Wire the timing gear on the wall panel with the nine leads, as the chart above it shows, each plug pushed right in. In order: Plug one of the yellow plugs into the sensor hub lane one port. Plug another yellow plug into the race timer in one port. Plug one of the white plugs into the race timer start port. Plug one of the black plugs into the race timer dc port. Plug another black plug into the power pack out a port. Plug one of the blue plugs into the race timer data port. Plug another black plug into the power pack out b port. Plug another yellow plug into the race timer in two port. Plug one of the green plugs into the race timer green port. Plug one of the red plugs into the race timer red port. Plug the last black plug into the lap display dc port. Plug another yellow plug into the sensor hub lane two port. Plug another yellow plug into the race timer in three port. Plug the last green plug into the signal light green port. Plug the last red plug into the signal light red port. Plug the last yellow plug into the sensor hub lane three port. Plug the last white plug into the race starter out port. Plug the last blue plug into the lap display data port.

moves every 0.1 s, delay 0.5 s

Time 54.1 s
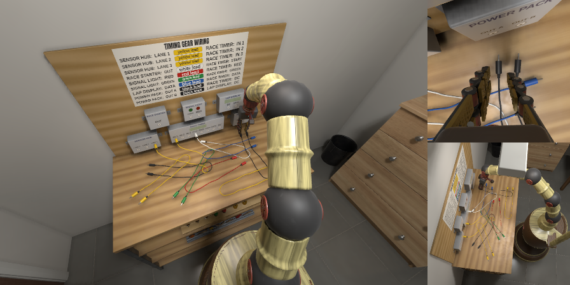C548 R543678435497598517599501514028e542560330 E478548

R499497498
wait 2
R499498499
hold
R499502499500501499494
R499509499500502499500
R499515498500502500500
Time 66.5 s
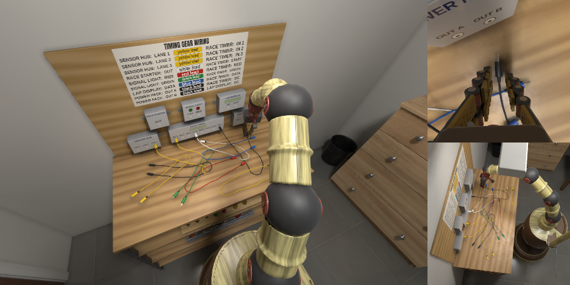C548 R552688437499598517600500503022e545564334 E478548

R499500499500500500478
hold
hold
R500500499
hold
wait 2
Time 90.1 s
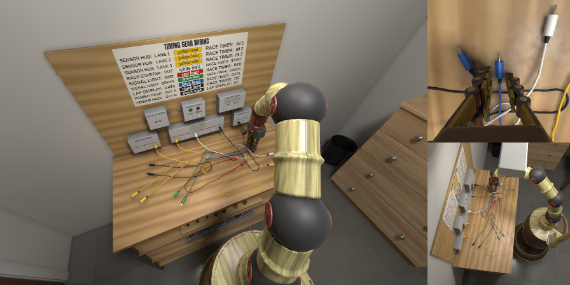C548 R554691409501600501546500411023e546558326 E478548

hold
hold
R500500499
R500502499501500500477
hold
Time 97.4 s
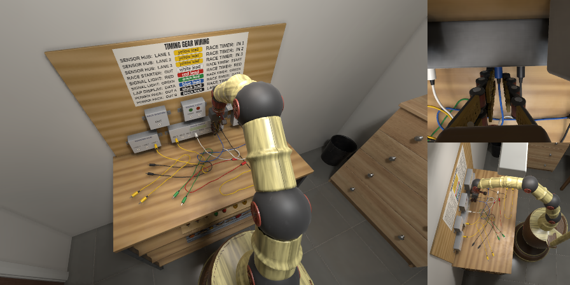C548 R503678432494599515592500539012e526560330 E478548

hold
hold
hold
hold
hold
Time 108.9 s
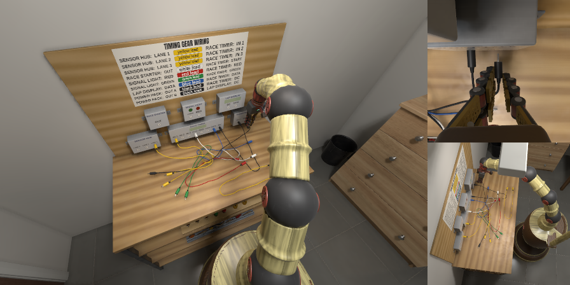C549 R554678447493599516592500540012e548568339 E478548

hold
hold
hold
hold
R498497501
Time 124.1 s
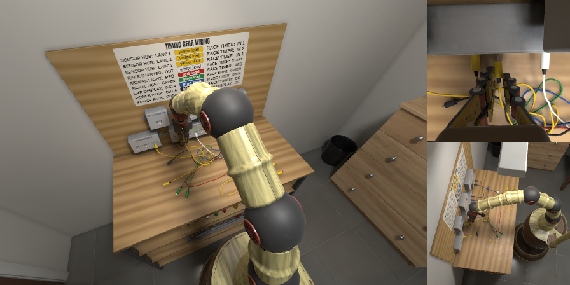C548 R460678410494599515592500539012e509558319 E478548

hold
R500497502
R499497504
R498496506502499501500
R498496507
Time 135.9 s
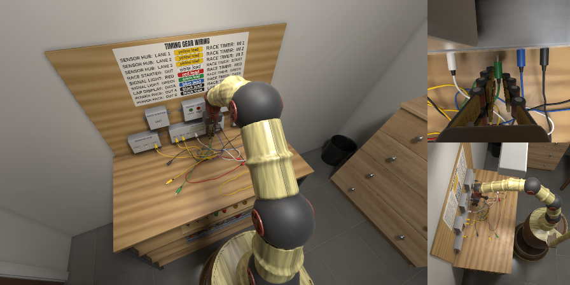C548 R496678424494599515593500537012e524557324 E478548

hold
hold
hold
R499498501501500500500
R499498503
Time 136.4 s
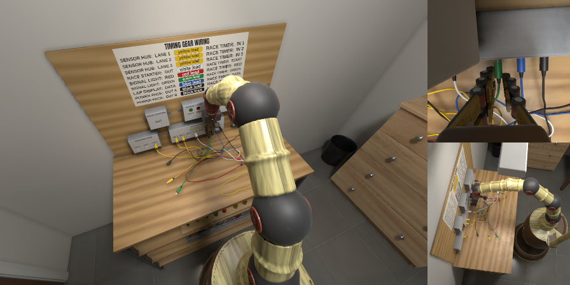C548 R495678426494599514593500537012e523559327 E478548

R498497505502500501500
R497497507
R497496508
R497496508
R497497507
R498496505503500501500
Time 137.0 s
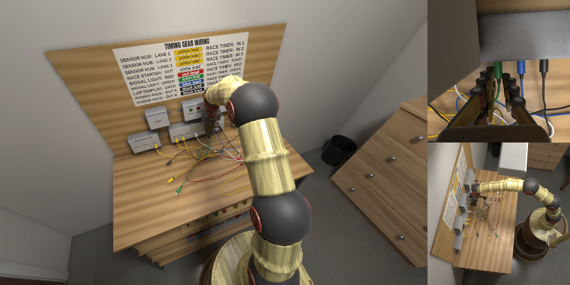C548 R495678427494599515593500536012e522559327 E478548

R498496505
hold
hold
R499497503
R500498501501500500516
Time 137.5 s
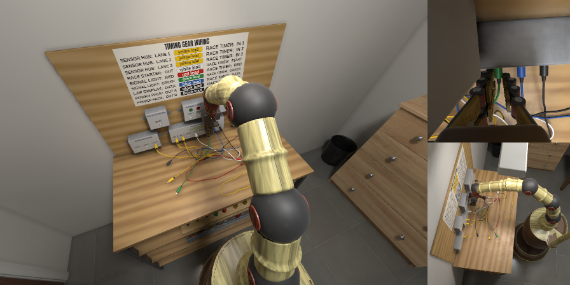C548 R494678428494599515593500536012e522560329 E478548

R500498500500500500500
hold
hold
hold
hold
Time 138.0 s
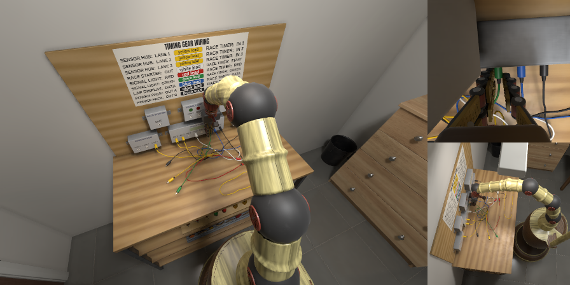C548 R494678428494599515593500536012e522560328 E478548

R501498498500500500500
hold
hold
R501498498
R502493495
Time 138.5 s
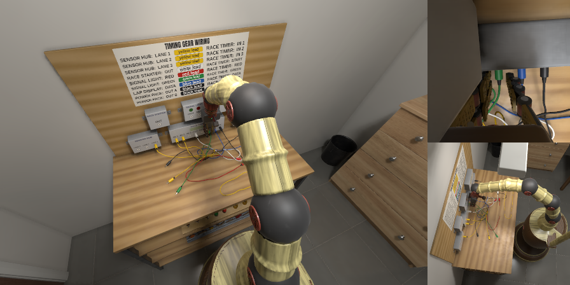C548 R494678428494599515593500536028e522560327 E478548

R505487491
R510481484500501500500
R516479476500503500500
R524482468500510500500
R530486463500519500500
R534491461500526500500
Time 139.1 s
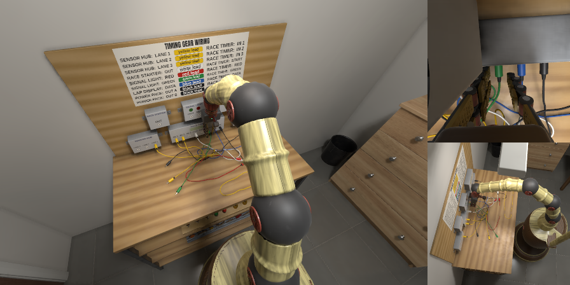C548 R495676426494599515593500536028e523559326 E478548

R534495463500529500500
R534499464499531500500
R534501466499532500500
R534503467499533500500
R533505468499534499500
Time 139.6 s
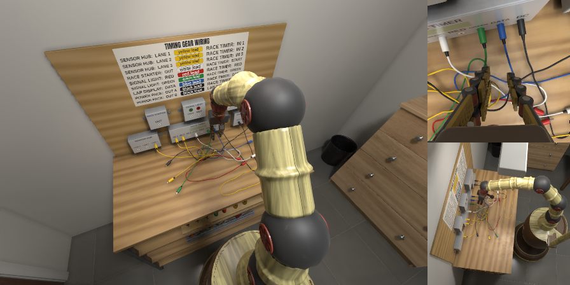C548 R506668412497599517599500517028e528549313 E478548

R532507470499534499500
R529509472500533499500
R525511476500530499500
R520512482499524499500
R512514489499515500500
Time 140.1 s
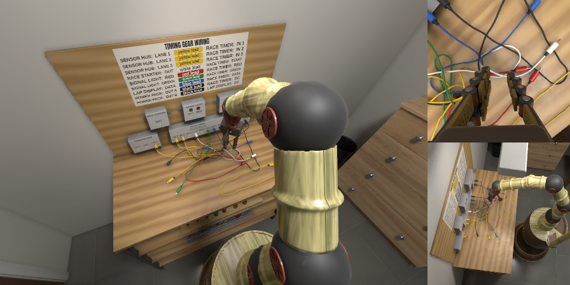C548 R524669394506599516592501460028e534543298 E478548

R506513494
R502507497500502499500
hold
R500499499
hold
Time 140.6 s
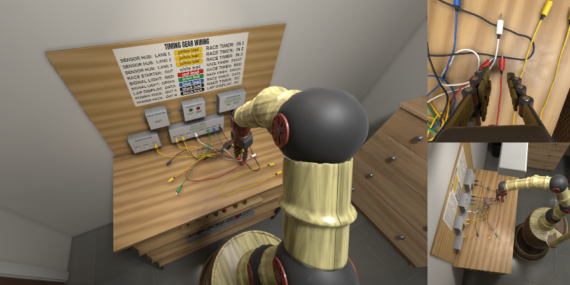C548 R536675382514599510560500420028e536542293 E478548

hold
hold
R501505501500501500494
R501512502
R501518502500502501500
R500519501
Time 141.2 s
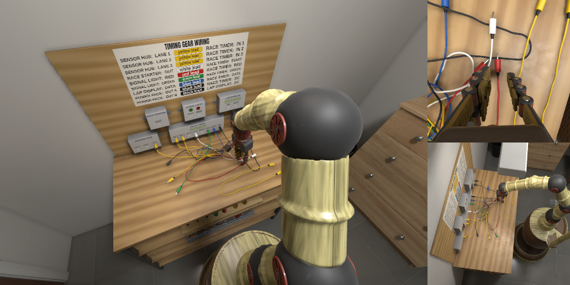C548 R537678381515598510557500418028e536543294 E478548

R500517500
R500514499e498505513
R500509499e498503510
R501505499e499503507
R501502500e499503504
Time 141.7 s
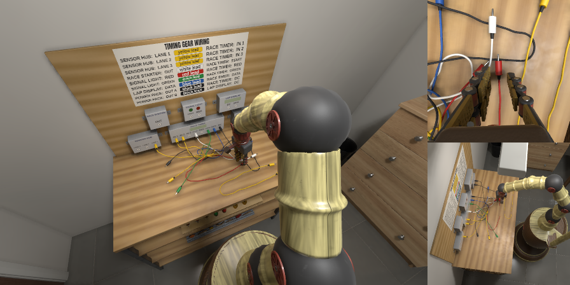C548 R538684382514599509555500417027e536545298 E478548

R500501499e499502504
Re499502504
hold
R500501499500500499478
hold
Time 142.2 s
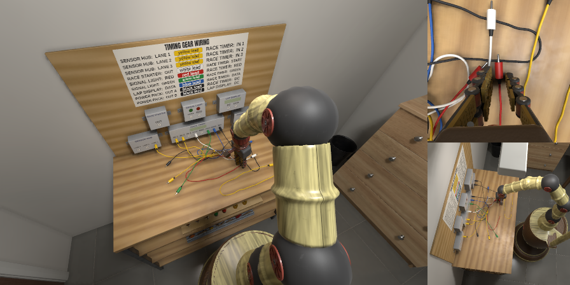C548 R538691382514599509555500417022e536547303 E478548

hold
hold
hold
hold
hold
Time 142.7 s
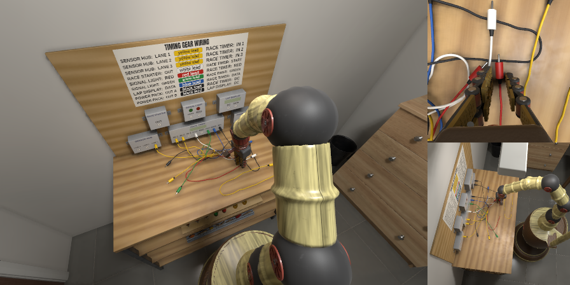C548 R537691383514598510555500417022e535548303 E478548

hold
hold
hold
hold
hold
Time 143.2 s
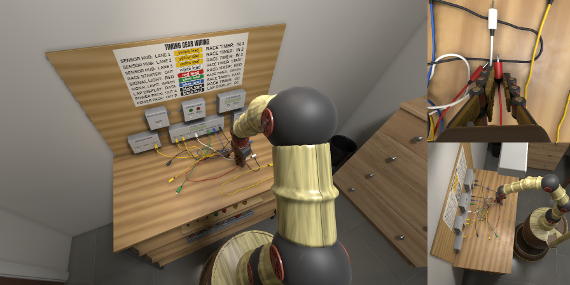C548 R537691383514598510555501417013e535548303 E478548

R501494498
R501486498
R498474501500498500500
R494466502500494500500
R486463506500485500500
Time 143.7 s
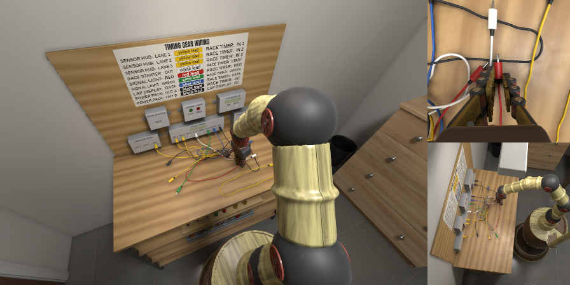C548 R537691383514598510555501417012e535548303 E478548

R478464510500475500500
R472470514499469500500
R468476517499467501500
R466483519499467501500
R465488520500466501500
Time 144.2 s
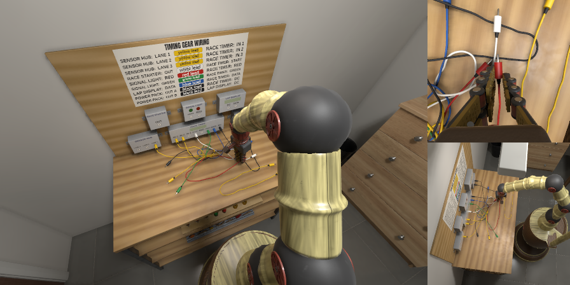C548 R535680383514598511561500421012e536544298 E478548

R464491521500466501500
R463494522501467501500
R462498525501468501500
R462502527501470500500
R463509529500474500500
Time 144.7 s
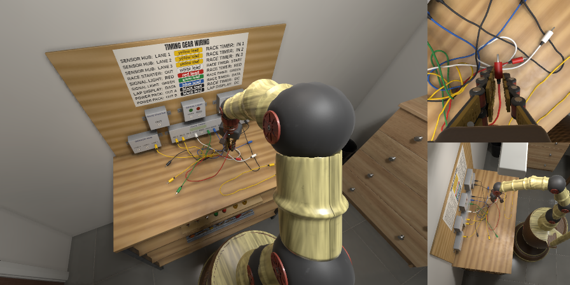C548 R519668392506599515594499466012e533541295 E478548

R466515530500479501500
R473519528501488501500
R482520524501496501500
R491517516
R496513510501500501500
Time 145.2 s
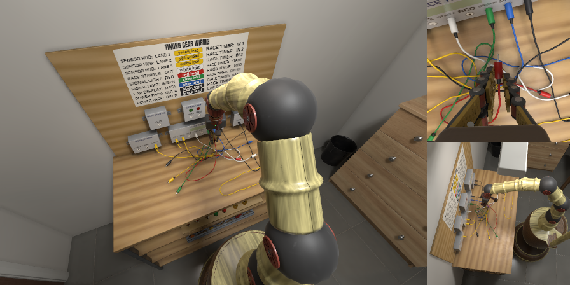C548 R499667405497599516597499524012e528545305 E478548

R499506505
hold
hold
hold
hold
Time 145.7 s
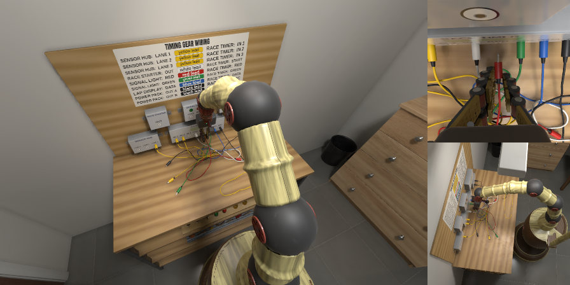C548 R488677417494599515592500539012e521554319 E478548

R500499502
R500499504
R499499505499499500500
R499499504
R499498504500500500500
R499498504
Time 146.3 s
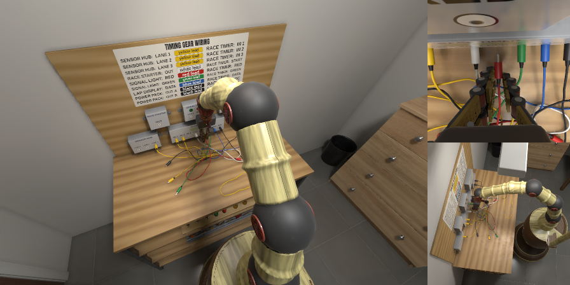C548 R488678418494599515592500539012e521556321 E478548

R498498504501500500500
R498498504
R498498505
hold
hold
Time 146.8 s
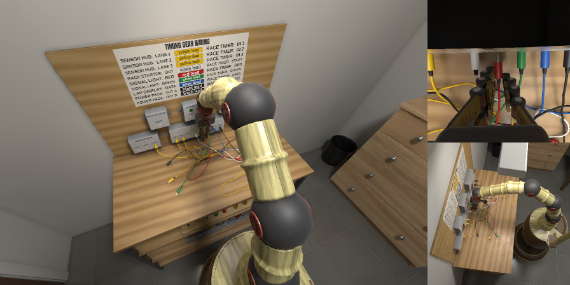C548 R487678420494599514592500539012e520557323 E478548

hold
hold
R500498502501500501500
R499497504
R498497506502500501500
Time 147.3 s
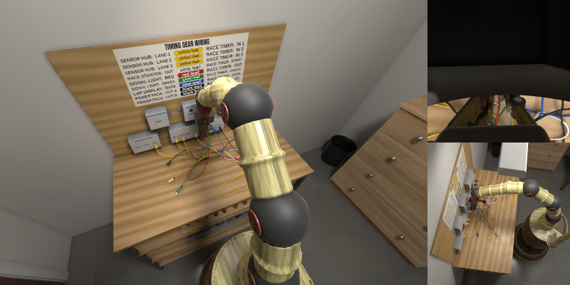C548 R486678423494599515592500539012e519558325 E478548

R497496507
R497496508
R497496509
hold
R498496505
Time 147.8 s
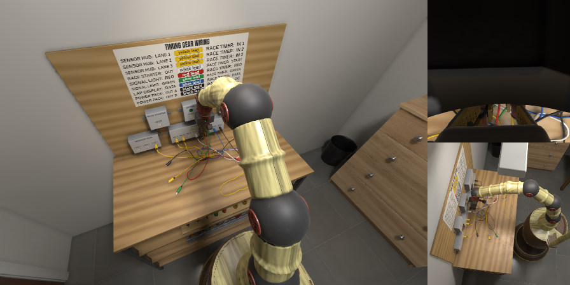C548 R486678423494599515592500539012e519559326 E478548

hold
hold
R499497502501500501500
R500498500500500500516
hold
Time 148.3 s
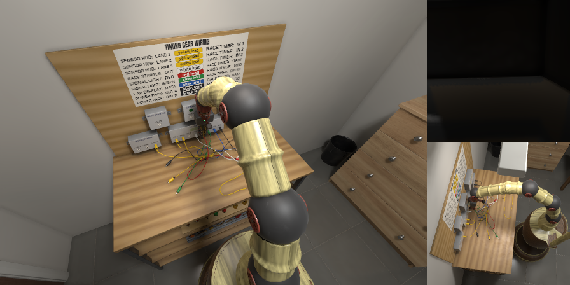C548 R485678425494599515592500539012e518560327 E478548

hold
hold
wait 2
R502498498
hold
hold
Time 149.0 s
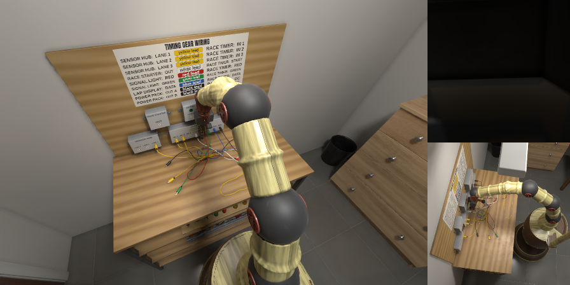C548 R485678424494599514592500539013e519559327 E478548

hold
R502493496
R502487491
R499480482500497500500
R493477474500493500500
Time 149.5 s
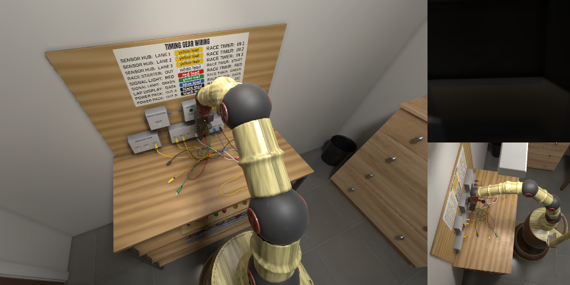C548 R485678424494599515592500539028e519559326 E478548

R484480471499482499500
R478486471498471499500
R474492474497465498500
R473494476497463498500
R472496478498462498500
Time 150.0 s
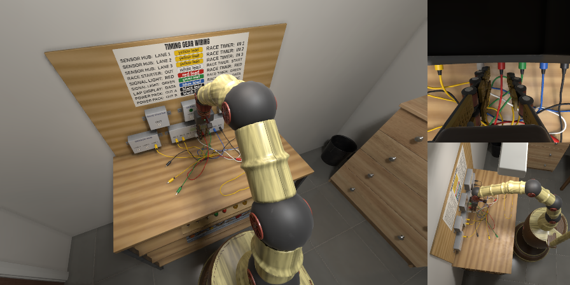C548 R485673419493599514591500542028e520556322 E478548

R473497479498462498500
R473499480498462498500
R473500481499463498500
R474501482500463497500
R474501482500462497500
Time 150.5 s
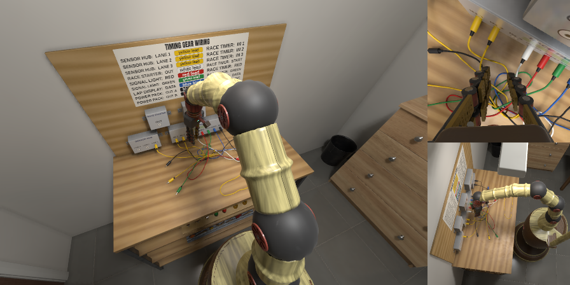C548 R472667405490599507555500584028e518551314 E478548

R475502484500462498500
R476503485500462498500
R477504486501463498500
R477505486502464498500
R481507488502467499500
